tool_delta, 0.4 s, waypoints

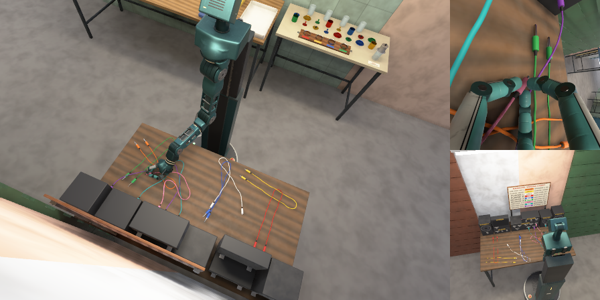R -309 1356 541, -82 56 -15, -44 -42 80, 11, tips 0 -14 152, 11 6 151, -13 7 152. Base. Camera 1374, 10 88 47, 99 -11 0

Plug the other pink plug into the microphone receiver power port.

R500500500500500500489t500509496i490494495m512493494 B500500500
